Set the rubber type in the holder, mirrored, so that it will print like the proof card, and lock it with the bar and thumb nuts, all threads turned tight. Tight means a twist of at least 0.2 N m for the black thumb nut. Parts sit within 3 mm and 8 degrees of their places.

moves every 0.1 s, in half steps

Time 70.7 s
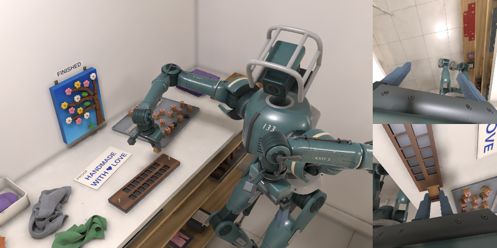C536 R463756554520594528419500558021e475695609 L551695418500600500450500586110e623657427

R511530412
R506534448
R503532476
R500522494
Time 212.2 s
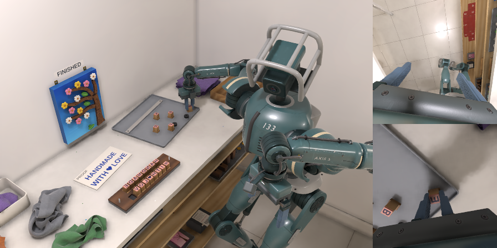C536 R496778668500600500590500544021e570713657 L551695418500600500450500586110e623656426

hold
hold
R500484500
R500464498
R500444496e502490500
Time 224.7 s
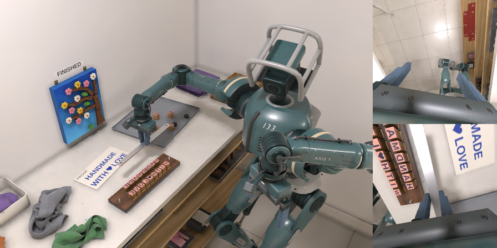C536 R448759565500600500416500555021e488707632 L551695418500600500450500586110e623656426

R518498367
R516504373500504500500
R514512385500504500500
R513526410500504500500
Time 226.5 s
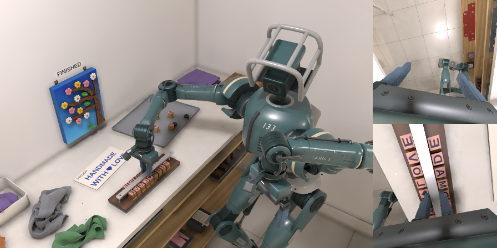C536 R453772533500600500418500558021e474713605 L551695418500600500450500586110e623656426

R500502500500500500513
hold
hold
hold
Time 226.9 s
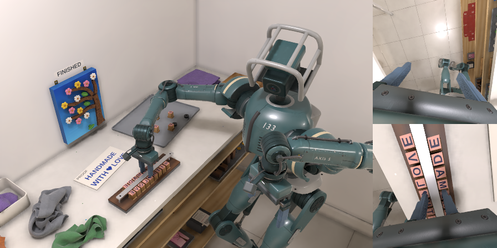C536 R452772533500600500418500558033e474713605 L551695418500600500450500586110e623656426

R502500502
R506496508
R513490520
R529492543
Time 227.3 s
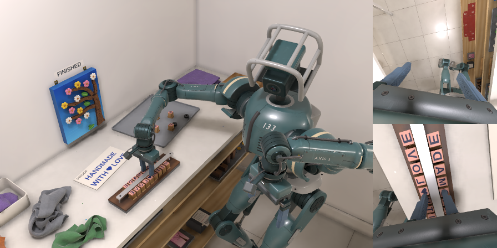C536 R454771535500600500418500558034e474712607 L551695418500600500450500586110e623656426

R546496568
R561500586
R565500592
R557502580
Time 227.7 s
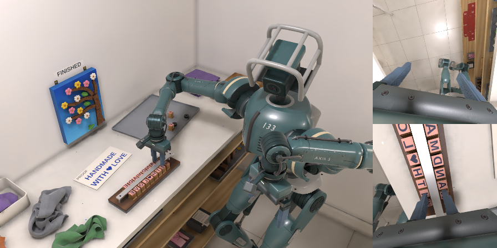C536 R466770552500600500418500558034e483711625 L551695418500600500450500586110e623656426

R542504561
R525512535
R511518516
R504514506
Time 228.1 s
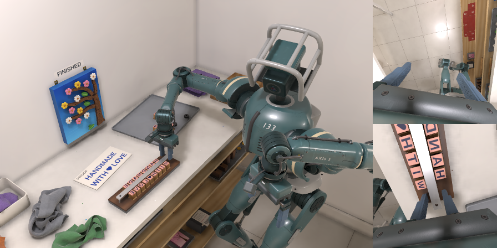C536 R472772560500600500418500558034e489711633 L551695418500600500450500586110e623656426

hold
hold
hold
hold
R500500498500500500475
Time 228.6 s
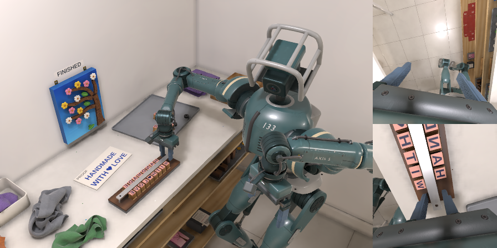C536 R472773561500600500418500558034e489711634 L551695418500600500450500586110e623656426

hold
hold
hold
hold
R498498496
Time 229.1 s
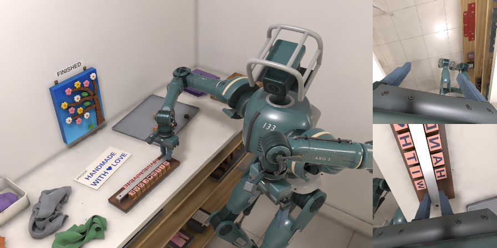C536 R472773560500600500418500558021e489711633 L551695418500600500450500586110e623656426

R496498492
R494498490
R494498492
R496500496
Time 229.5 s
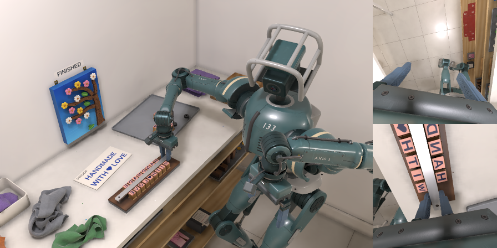C536 R471773559501600501418500558021e487711632 L551695418500600500450500586110e623656426

R498502498
R500504500498498502500
R502504500
R500504500
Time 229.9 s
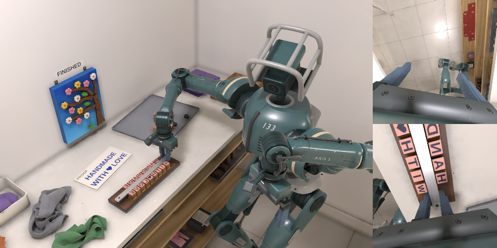C536 R471774559500600500418500557021e487711632 L551695418500600500450500586110e623656426

R500502500500502500500
hold
R500500498
hold
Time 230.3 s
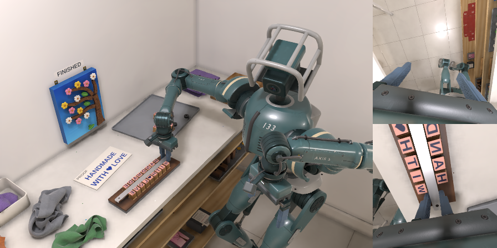C536 R471774559501600501418500558021e487712631 L551695418500600500450500586110e623656426

hold
R500504500498500502500
R500508500498498502500
R500512500
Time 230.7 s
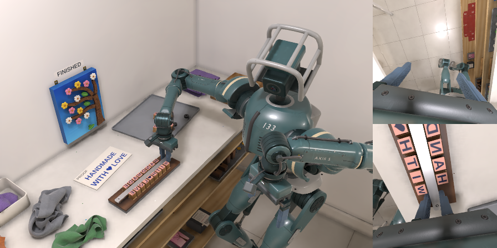C536 R471775559500600500418500557021e487712631 L551695418500600500450500586110e623656426

R500512500
R500512500
R500508500
R500506500
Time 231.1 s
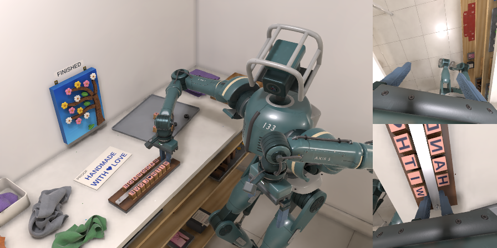C536 R471778559500600501418500557021e487713631 L551695418500600500450500586110e623656426

hold
R500502500
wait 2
R500502500500500500514
hold
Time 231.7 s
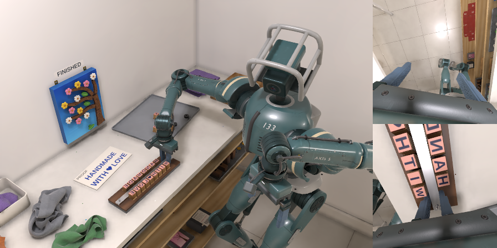C536 R471778559500600500418500557022e487713631 L551695418500600500450500586110e623656426

hold
hold
R502492500
R502478500
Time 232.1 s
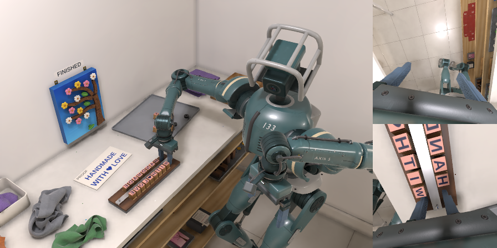C536 R471778559500600500418500557035e487713631 L551695418500600500450500586110e623656426

R500458504498500500505e504482506
R500446514e510474514
R503446538500504500500e527476533
R506458568500510500500
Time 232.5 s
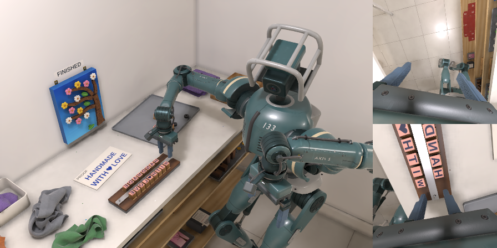C536 R471768562500600500419500558040e490708635 L551695418500600500450500586110e623656426

R507476598500514500500
R510490618500516500500
R510500626502516500500
R510502626502516500500
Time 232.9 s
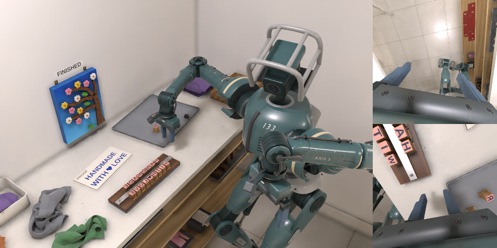C536 R473765586500600500426500567040e510705651 L551695418500600500450500586110e623656426

R510502626500518500500
R510504630500518500500
R510506630500518498500e603488527
R510508626502516498500e589496517
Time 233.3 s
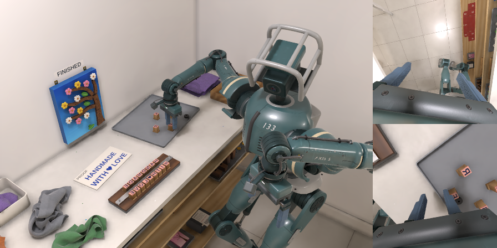C536 R475765612500600499435500576040e534701659 L551695418500600500450500586110e623656426

R510518614502514500500
R509530596502512500500
R506536566500508500500
R501534534
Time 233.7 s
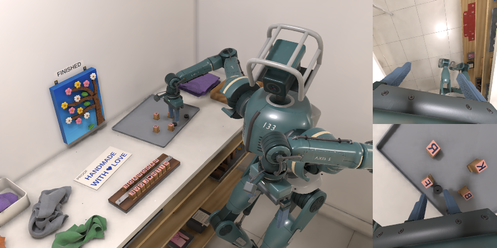C536 R477771633500600499441501581040e545699660 L551695418500600500450500586110e623656426

R500526512
R500516502
R500508500
hold
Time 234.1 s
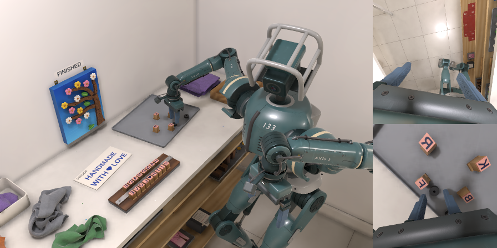C536 R477775634500600500442500581040e545699660 L551695418500600500450500586110e623656426

hold
hold
R500514498
R500528496
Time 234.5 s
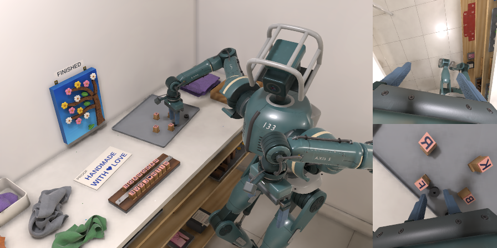C536 R477776634500600500442500581040e544699660 L551695418500600500450500586110e623656426

R500532498
R500528500
R500520500
R500512500
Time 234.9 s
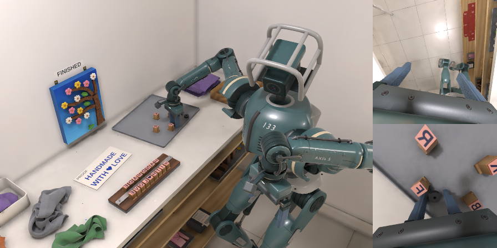C536 R477782634500600500442500581040e542699660 L551695418500600500450500586110e623656426

R500506500
R500504500
hold
hold
R500500500e502510500
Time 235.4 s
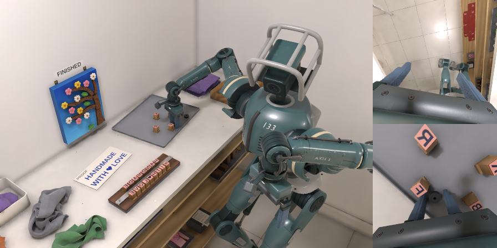C536 R477782634500600500442500581040e542699660 L551695418500600500450500586110e623656426

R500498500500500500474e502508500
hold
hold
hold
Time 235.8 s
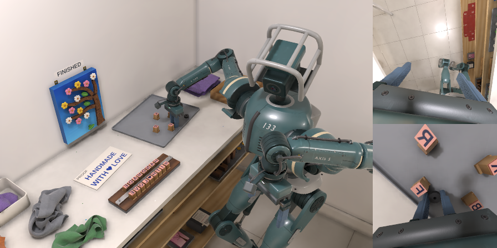C536 R477782634500600500442500581026e542700660 L551695418500600500450500586110e623656426

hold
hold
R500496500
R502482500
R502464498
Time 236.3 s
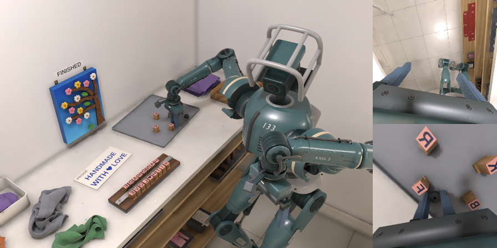C536 R477779634500600500442500581025e543700660 L551695418500600500450500586110e623656426

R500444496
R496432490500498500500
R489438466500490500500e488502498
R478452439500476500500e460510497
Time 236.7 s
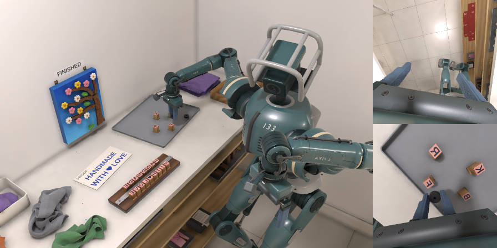C536 R475767629500600500438500578026e544699660 L551695418500600500450500586110e623656426

R465468407500450500500e426516492
R458480385500426500500e397514481
R456490375500412500500e385516472
R456496373500408500500
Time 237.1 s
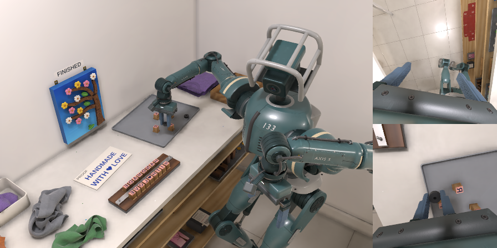C536 R467763605500600500406500534025e525702657 L551695418500600500450500586110e623656426

R454498373500406500500
R456498373500406500500
R456496373500406500500
R456496373498406502500
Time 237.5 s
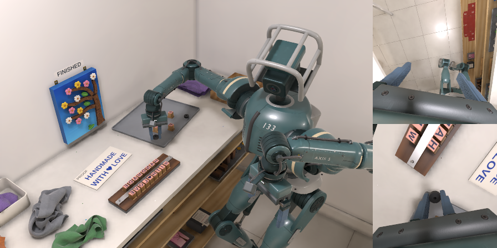C536 R458762582500600500403501474025e500706644 L551695418500600500450500586110e623656426

R456498373500406500500e403510405
R456498375500406500500
R454496373500406502500
R456498375498406502500
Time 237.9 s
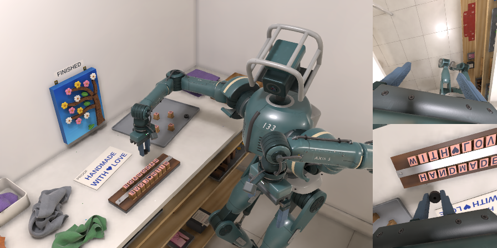C536 R448762552500600501449501414025e481709623 L551695418500600500450500586110e623656426

R456496375498406500500
R454496373500406500500
R454496373500404502500
R456500375498406502500
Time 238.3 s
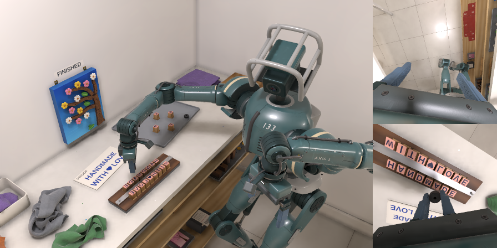C536 R438761525501600500516500401025e471709596 L551695418500600500450500586110e623656426

R456504377498412502500
R458512383500422502500
R465524405500446502500
R472536429498470502500
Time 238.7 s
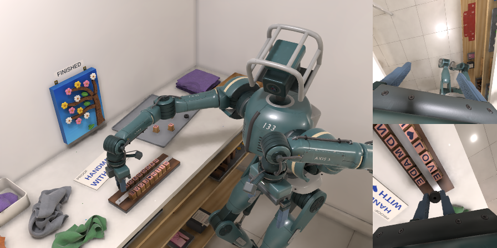C536 R431764502500600500561500420025e472709567 L551695418500600500450500586110e623656426

R483540463498488502500
R492536486
R496524500500500500500
R498514502
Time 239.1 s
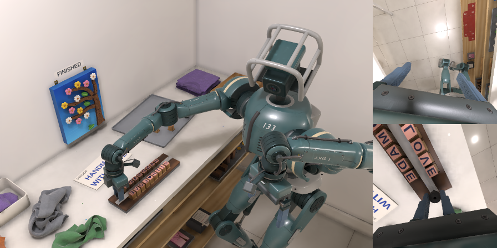C536 R429771499500600500563500423025e474712559 L551695418500600500450500586110e623656426

hold
hold
hold
R498500502
R496502502
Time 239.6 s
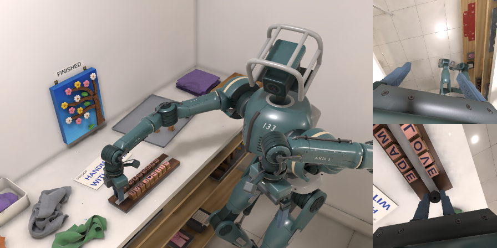C536 R429771499500600500563500422025e474712559 L551695418500600500450500586110e623656426

R496508502
R498512500
R500512500
R500508500
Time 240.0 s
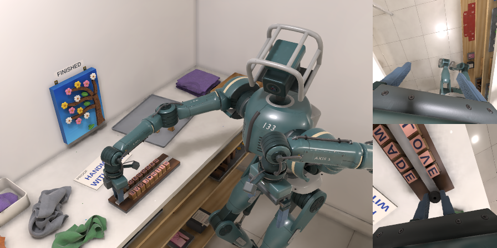C536 R428773499500600500563500422025e474713558 L551695418500600500450500586110e623656426

R500508500
R500508500
hold
hold
R500500500
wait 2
R500502500
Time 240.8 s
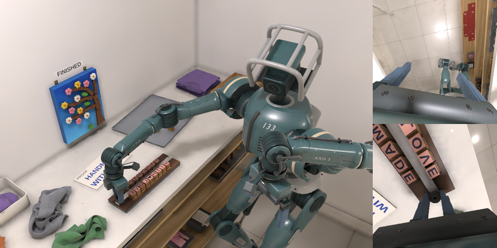C536 R428774499500600500563500422025e474714558 L551695418500600500450500586110e623656426

R500504500
R500506500
R500506500500506500500
R500504500500534500500
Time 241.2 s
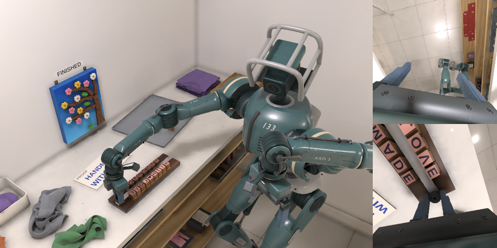C536 R428775499500600500562500422025e475714558 L551695418500600500450500586110e623656426

R500504500500566500500
R500504500500594500500
R500504500500610500500
R500504500500616500500
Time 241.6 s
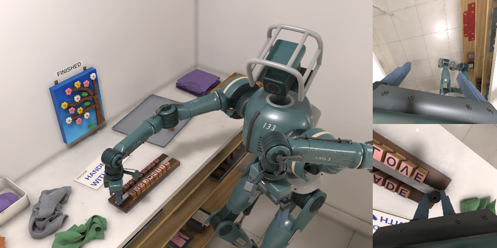C536 R428775499500600500506500400025e475715558 L551695418500600500450500586110e623656426

R500504500500618500500
R500504500500620500500
R500504500500620500500
R500504500500620500500
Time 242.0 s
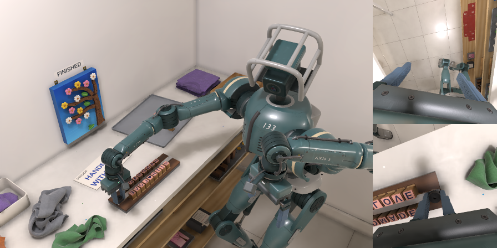C536 R428775499500600500428500430025e475715558 L551695418500600500450500586110e623656426

R500504500500620500500
R500504500500620500500
R500504500500618500500
R500504502500618500500
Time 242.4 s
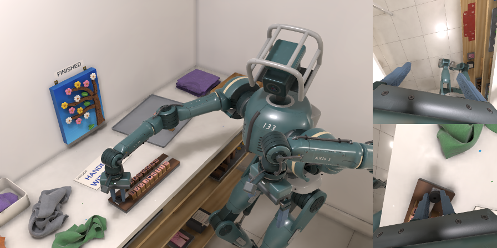C536 R428775499500600500400500509025e475715558 L551695418500600500450500586110e623656426

R500504502500618500500
R500504502500620500500
R500504502500620500500
R500504502500618500500
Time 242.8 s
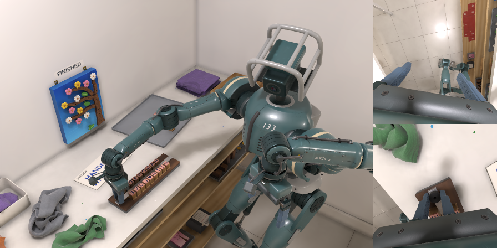C536 R428775499500600500442500581025e475715558 L551695418500600500450500586110e623656426

R500504502500618500500
R500504502500620500500
R500504502500620500500
R500504502500620500500
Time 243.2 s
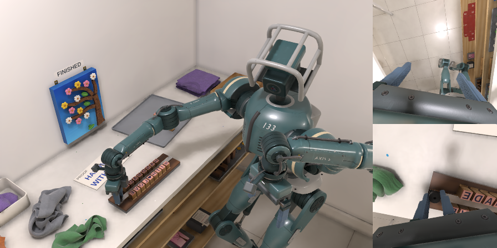C536 R428775499500600500523500597025e475716558 L551695418500600500450500586110e623656426

R500504502500620500500
R500504502500618500500
R500504502500620500500
R500504502500620500500
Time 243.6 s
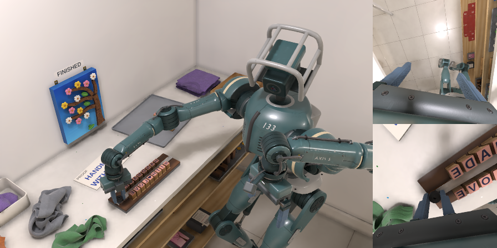C536 R428775499500600500589500546025e475716558 L551695418500600500450500586110e623656426

R500504502500616500500
R500504502500606500500
R500504502500586500500
R500504500500552500500
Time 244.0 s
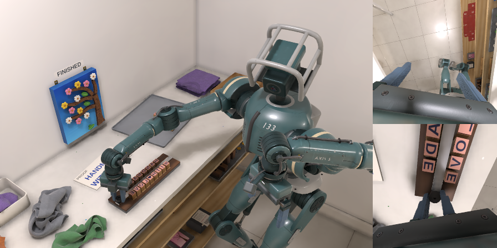C536 R428775499500600500597500474025e475717558 L551695418500600500450500586110e623656426

hold
hold
hold
R500504502500502500510
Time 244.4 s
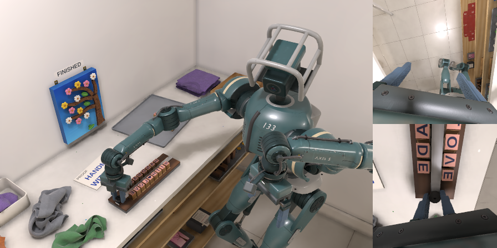C536 R428775499500600500594500466025e475717558 L551695418500600500450500586110e623656426

R500504502500502500507
R500502500
hold
R500498498500482502500
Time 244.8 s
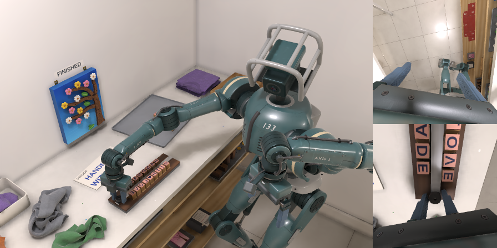C536 R428776499500600500594500465032e475717558 L551695418500600500450500586110e623656426

R500496500500452500500
R500494500500422500500
R500496500500402500500
R500500500500390500500
